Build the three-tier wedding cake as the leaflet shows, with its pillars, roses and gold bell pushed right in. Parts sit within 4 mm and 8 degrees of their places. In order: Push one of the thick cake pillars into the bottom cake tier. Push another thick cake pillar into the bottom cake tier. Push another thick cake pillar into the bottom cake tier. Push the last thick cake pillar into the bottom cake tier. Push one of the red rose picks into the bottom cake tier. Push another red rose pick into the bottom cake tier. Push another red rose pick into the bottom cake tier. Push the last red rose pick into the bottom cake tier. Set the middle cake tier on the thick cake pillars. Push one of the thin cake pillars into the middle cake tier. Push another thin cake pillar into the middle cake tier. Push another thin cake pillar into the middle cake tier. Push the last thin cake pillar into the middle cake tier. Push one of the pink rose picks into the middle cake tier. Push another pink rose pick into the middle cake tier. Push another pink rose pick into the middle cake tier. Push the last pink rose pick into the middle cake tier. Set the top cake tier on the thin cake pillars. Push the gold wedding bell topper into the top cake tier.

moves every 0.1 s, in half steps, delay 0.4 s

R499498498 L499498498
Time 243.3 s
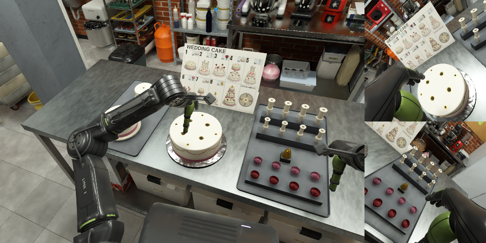C545 R594649343499600499530501595096t515488623i521606624m504606625r487607622l472604602e628637267 L495639395501600500470500405096t515512623i521394624m504394625r487393622l472396602e420625356

hold
Ri501500500r500489501l500498501
Ri502500500m501500500r500458494l502476507
Rm502500500r502437467l506446496 L496498497
Rm502500500r503451448l507440468
Ri501500500r502479458l505464455
Rl501490466
Rl500501485
Rr500500498
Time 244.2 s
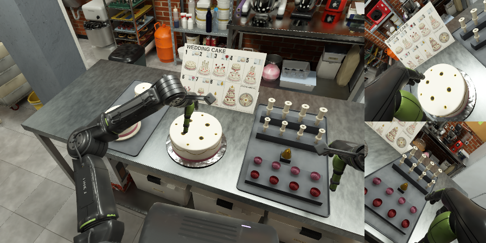C545 R594649343499600499530501595096t515488623i523605624m505606625r489548601l476560605e628637267 L495639395500600500470500405096t515512623i521394624m504394625r487393622l472396602e420625356

R496492497r500500498l500501497 L497492499
R496478497r500500498e499482503 L497478499e503482501
R497460499r500500498e499464503 L499462498e503464501
R497450499e499454503 L499450498e502454499
R497454499r500501499l501500500e499460503 L499454498e503458501
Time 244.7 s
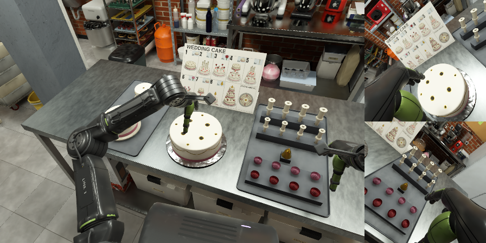C545 R594649343499600499530501595096t515488623i524605624m506606625r490539570l478539561e628637267 L495639395501600500470500405096t515512623i521394624m504394625r487393622l472396602e420625356

R499460498r500501499e500462500 L496462497e500462500
R499474498e501470497 L496476497e496472502
hold
L499498498
hold
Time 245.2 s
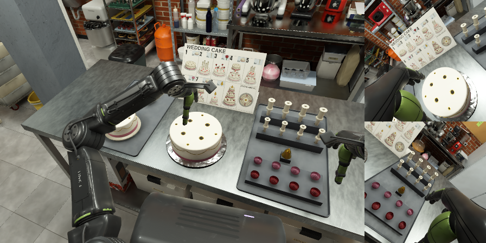C545 R594638343499600499530501595096t515488623i524605624m506606625r490540567l479539559e628628267 L495629395501600500470500405096t515512623i521394624m504394625r487393622l472396602e421617356

hold
hold
B502502502
B509509509
B518518519
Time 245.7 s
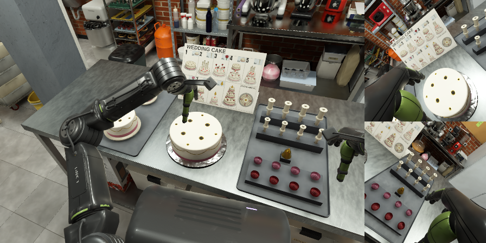C545 R594637343499600499530501595096t515488623i524605624m506606625r490540567l479539559e628624267 L495627395501600500470500405096t515512623i521394624m504394625r487393622l472396602e420613356

B527527529
B535535536
R491500509 B540541541
B543544545
B543545546
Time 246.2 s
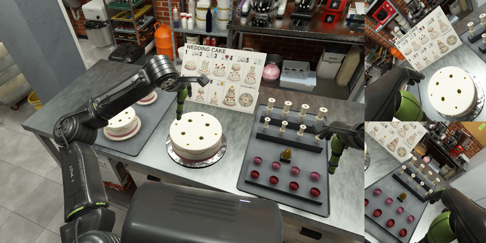C545 R590636349499600500528500596096t515488623i524605624m506606625r490540567l479539559e625624276 L490626397500600501473501404096t515512623i521394624m504394625r487393622l472396602e415613359

B541544544
B538540540
B533534535
B526526528
B517517518
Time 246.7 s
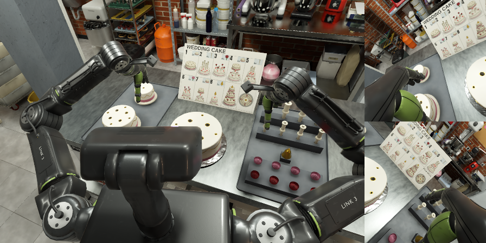C545 R554637395499600499511501599096t515488623i524605624m506606625r490540567l479539559e605624322 L447628426501600500490500401096t515512623i521394624m504394625r487393622l472396602e384613371

hold
hold
hold
hold
hold
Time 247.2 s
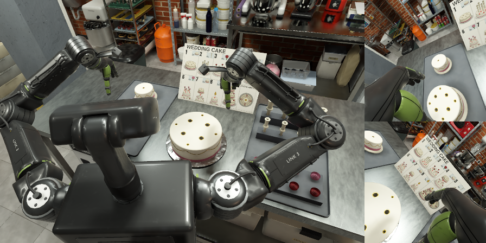C545 R528637418500600499500501600096t515488623i524605624m506606625r490540567l479539559e586624354 L418628438501600500500500400096t515512623i521394624m504394625r487393622l472396602e360613377

hold
hold
hold
hold
hold
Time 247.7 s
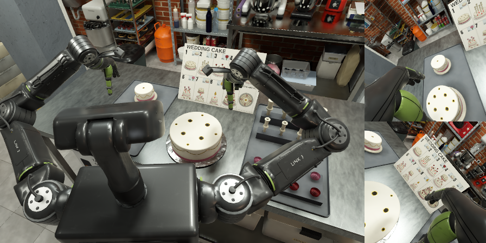C545 R531636416499600499501501600096t515488623i524605624m506606625r490540567l479539559e585624354 L421627436500600501500501400096t515512623i521394624m504394625r487393622l472396602e360613377

R517502507t500504501i500494501m500495500 L488502493
R535506523t500512501i500485501m500488500 L473508491
R558512534t500512501i500486501m500488500 L458516482
R575516542t500513500i500489500m500488500 L446520475
R583518545502502499500t500512500i500489500m500488500 L437522470
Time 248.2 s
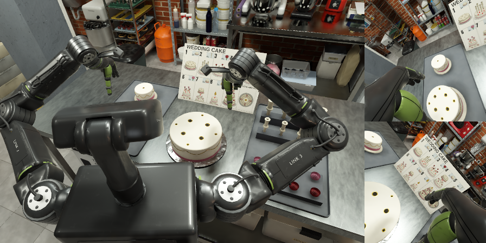C545 R530637417499600499500501600096t515488623i524605624m506606625r490540567l479539559e585624354 L420627436500600500500500400096t515512623i521394624m504394625r487393622l472396602e360613378

R585518548t500513500i500490500m500488500 L434522467
R585518548502502499500t500513500i500490500m500488500 L432522468
R586520550t500505500i500498500m500498500r500500499 L432524468
R583522549502502499500t501519497i499491498m500491498r500500497l500500498 L432524468
R582524547t500501500i500497500m500498500r500500499l500499500 L433524470
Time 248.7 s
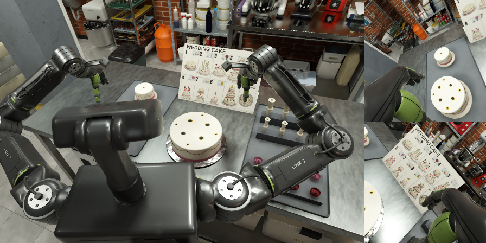C545 R549641428499600499501501600062t515508624i524583626m506586625r490540567l479539559e588628350 L407632431500600501500501400096t515512623i521394624m504394625r487393622l472396602e350618370

R582528547501502497500t501515497i499489499m500489498r500500499l500500499e492502515 L433524470
R579534544t499494501i501502501m500500501r500500501l500500501e491502518 L435522471
R567542539502502499500 L443520474
R556552533 L451516477
R534546521i500502500 L465512481
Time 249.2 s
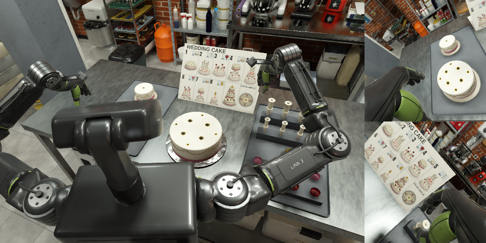C545 R573648442499600499502501600036t516523624i523573625m506575625r490540565l479539559e588630350 L389639423500600501500501400096t515512623i521394624m504394625r487393622l472396602e338625355

R515534508 L476506487498502501500
R503518501 L488502493
L496500497500500500500
hold
L499498498
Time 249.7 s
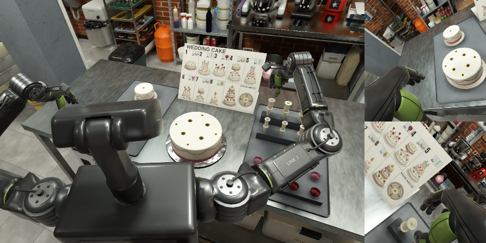C545 R587659451500600499503501600041t515519624i524575626m506575625r490540566l479539559e586633355 L377644418500600501500501400096t515512623i521394624m504394625r487393622l472396602e331628340

hold
hold
R498494496 L498496496
hold
L498496496
L498498496
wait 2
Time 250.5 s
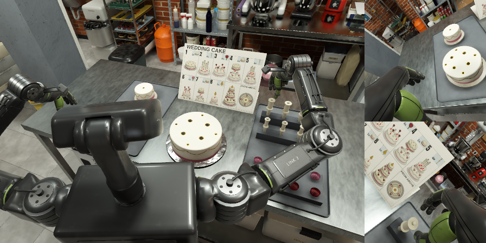C545 R588662451500600500504500600041t515519624i524575626m506575625r490540566l479539559e586634354 L375645417500600500499500400096t515512623i521394624m504394625r487393622l472396602e331628339

R497512499
R496526500
R497538499
R497542499
R499544498
R499542498502500499500t500506500i500493500m500494500
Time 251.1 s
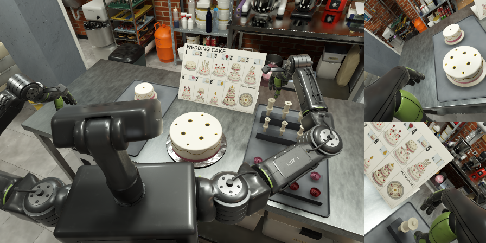C545 R587662451500600500504500600041t515519624i524575626m506575625r490540566l479539559e586634354 L375644417500600500499500400096t515512623i521394624m504394625r487393622l472396602e331628339

R499534498t500512500i500487500m500488500
R499526498t500512500i500487500m500488500
R499514498t500511500i500493500m500492500
Rt500503500i500494500m500494500
Rt501501499i500497499m500498499
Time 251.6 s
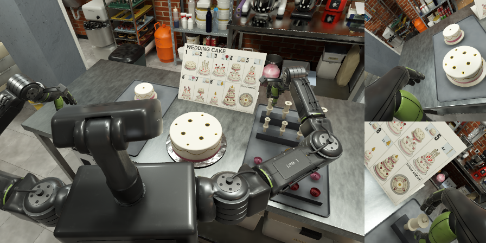C545 R587673451500600500504500600041t515519624i524575626m506575625r490540566l479539559e587638353 L375644417500600500499500400096t515512623i521394624m504394625r487393622l472396602e331628339

Rt501506497i499496498m500496497r500501498l500500499
Rt501512496i499496498m500495497r500500497l501500497
Rt501508498i499498499m500497499r500500497
Rt500507498i499497499m500497499r500500497l501501497
Rr500500497
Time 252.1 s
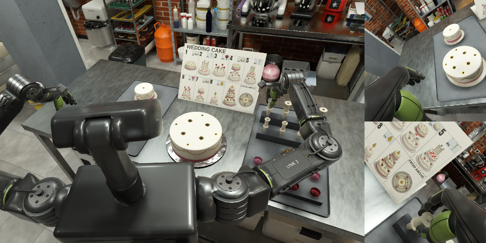C545 R587678451500600500504499600016t515529625i524560626m506562626r490540566l479539559e587639352 L375644417500600500499500400096t515512623i521394624m504394625r487393622l472396602e331628339

Rr500500497l500500498
Rr500500497l500500498
R499494498
R498478496r500501498l500501498
R498458496
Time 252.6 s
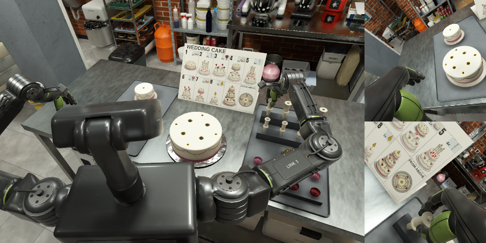C545 R587678451500600500504500600015t515531624i524560625m506562625r490540561l479540555e587639352 L375644417500600500499500400096t515512623i521394624m504394625r487393622l472396602e331628339

R501440497
R496432497r500501499l500501499e496474511
R480426494500502500500
R455424490
R431438486500502500500r499501499
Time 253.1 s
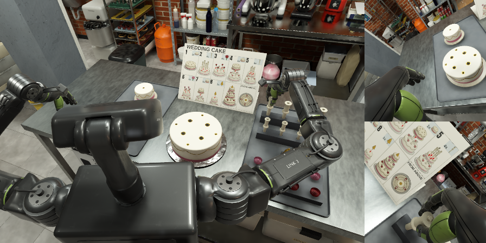C545 R587675451500600500504500600015t515531624i523560625m506562625r490541558l479541553e587638352 L375644417500600500499500400096t515512623i521394624m504394625r487393622l472396602e331628339

R414454483
R405466481500502500500t500509498m500495498r500501499
R400474481500504500500t500510498i499496499m500494498
R400482481t501510497e490490516
R400486481498502501500i500495499
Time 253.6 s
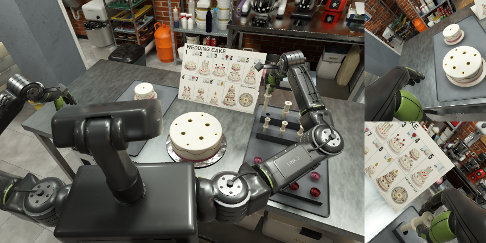C545 R581657450500600501505499600015t515531624i523560625m506562625r490542557l478542551e586632354 L375644417500600500499500400096t515512623i521394624m504394625r487393622l472396602e331628339

R400488481498502501500
R398490480500504500500
R399490479
R399490479501502502500e470488539
R400492481499502503500
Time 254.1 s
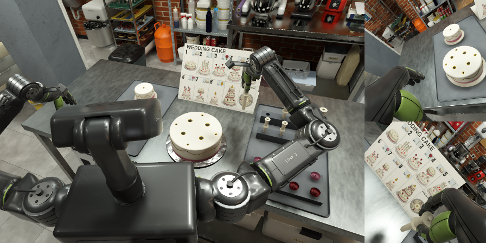C545 R552650445501600500507500600015t515531624i524560625m506562625r490543556l478542551e584630358 L375644417500600500499500400096t515512623i521394624m504394625r487393622l472396602e331628339

R400492481498504501500
R398494480
R400496481500502500500t500509498i499496499
R407502482t501510497i499496498m499494497e445488544
R416506482500502500500t500508498i499497499m499495498e447488538
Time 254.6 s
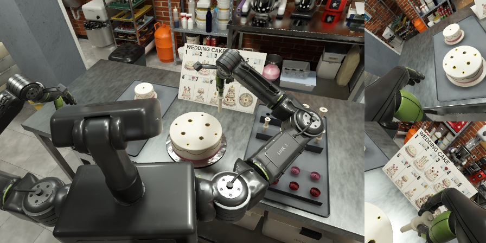C545 R524648440500600501510499599014t515531624i524560625m506562625r490543556l478542551e576628368 L375644417500600500499500400096t515512623i521394624m504394625r487393622l472396602e331628338

R440512486t500507498i499498499
R464514490t500506498m500496498
R487510495
hold
R504498498
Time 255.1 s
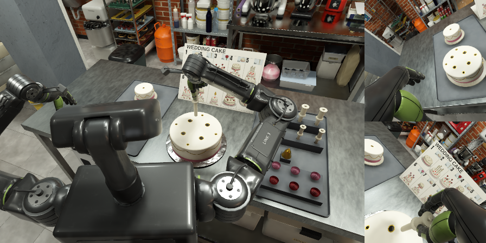C545 R500648436500600500512500599014t515531624i524560625m506562625r490543556l478542551e561625381 L375645417500600500499500400096t515512623i521394624m504394625r487393622l472396602e331628339

hold
hold
hold
R503498496
R505500497
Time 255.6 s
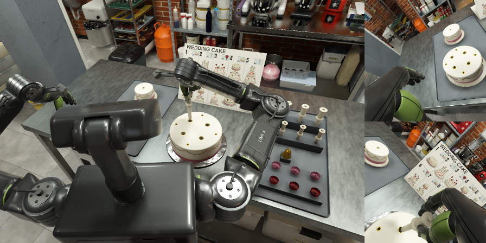C545 R493651435500600500513500599015t515531624i524560625m506562625r490543556l478542551e558626383 L375644417500600500499500400096t515512623i521394624m504394625r487393622l472396602e331628339

hold
hold
hold
R503500496
R503504496501500502500
R503508496
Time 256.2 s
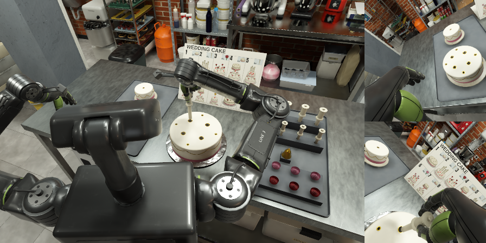C545 R494651435500600500513500599015t515531623i524560625m506562625r490543556l478542551e558626383 L375644417500600500499500400096t515512623i521394624m504394625r487393622l472396602e331628339

R504508498503500501500
R504508498504500503500
R501508497
R501508497
R501508497
R504508498
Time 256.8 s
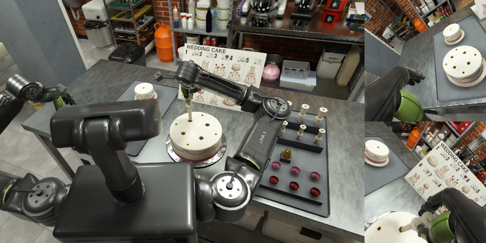C545 R494653435499600501513499599015t515531623i524560625m506562625r490543556l478542551e559627382 L375644417500600500499500400096t515512623i521394624m504394625r487393622l472396602e331628339

R504508498
R503508496
R503508496
R504506498
hold
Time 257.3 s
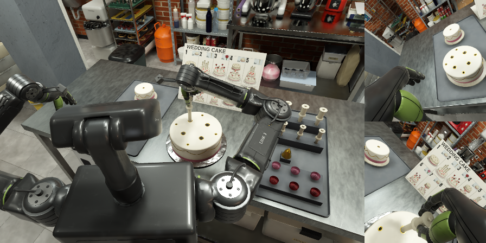C545 R494656435499600502513498599015t515531623i524560625m506562625r490543556l478542551e560629382 L375644417500600500499500400096t515512623i521394624m504394625r487393622l472396602e331628339

hold
R501498497
hold
R501510497
R504528498
R504548498
R502560499
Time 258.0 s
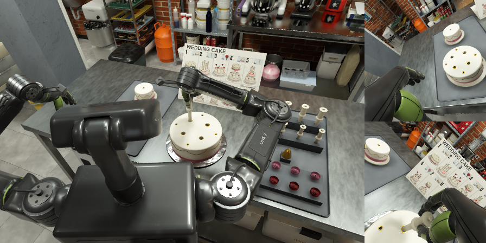C545 R494657435499600502513498599015t515531623i524560625m506562625r490543556l478542551e560630382 L375644417500600500499500400096t515512623i521394624m504394625r487393622l472396602e331628339

R501558497
R501544497e501520497
R501530497e501512497
R501520497e502506499
R504512498 Le501502502
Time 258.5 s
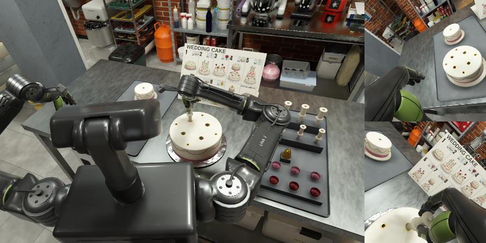C545 R494667435499600502513499599015t515531623i524560625m506562625r490543556l478542551e561635381 L375644417500600500499500400096t515512623i521394624m504394625r487393622l472396602e331628339

R503504496
hold
hold
hold
R502498499t500503500i500499500m500498500
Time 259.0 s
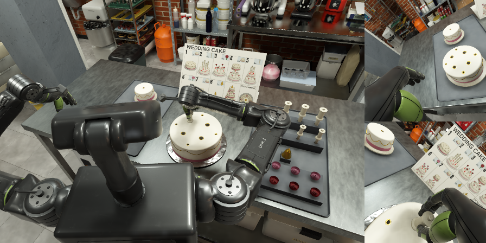C545 R494676435499600502513498599015t515531623i524560625m506562624r490543556l478542551e562639380 L375645417500600500499500400096t515512623i521394624m504394625r487393622l472396602e331629339

R502496499t500501500i500499500m500499500
Rt500498500i500502500m500502500
Rt500496500i500505500m500504500
Rt500489500i501514500m500512500r500499502l500499501
Ri500513500m500511500r500497503l500498504
Rr500498506l500499503
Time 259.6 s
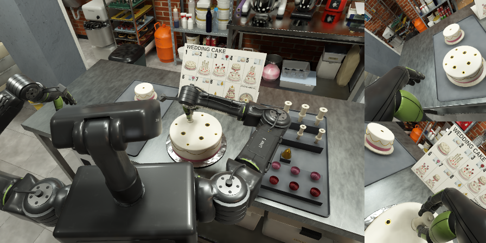C545 R494676435499600502513498599016t514530624i524560625m506562625r490543556l478542551e562638380 L375644417500600500499500400096t515512623i521394624m504394625r487393622l472396602e331628338

Rr500499504l501499506
R503494496l501499504
R503476496r500500502l501499504
R505456497r500500502
R515444499r500500502
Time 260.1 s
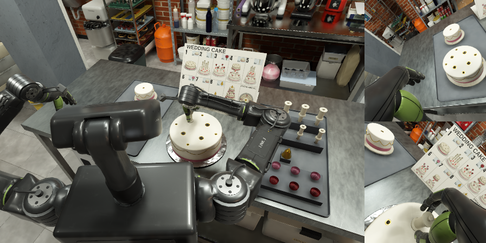C545 R494676435499600502513498599040t514519624i524574625m506574625r490540560l478540554e562638380 L375644417500600500499500400096t515512623i521394624m504394625r487393622l472396602e331628338

R533438500r500500502
R565450502r500500502
R593468505
R609482506
R610488508
